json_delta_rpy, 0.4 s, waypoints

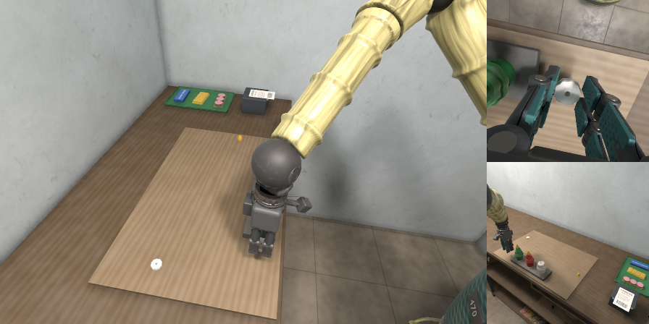R 606 22 82, 0 1 -100, -19 98 1, 31. Camera 519 374 607, 30 -71 -64, -90 -43 5

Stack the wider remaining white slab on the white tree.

{"arm": {"position": {"x": 8.4, "y": -26.6, "z": 87.7}, "rotation": {"roll": 0.1, "pitch": -0.1, "yaw": 1.3}, "grip": 0.21}}
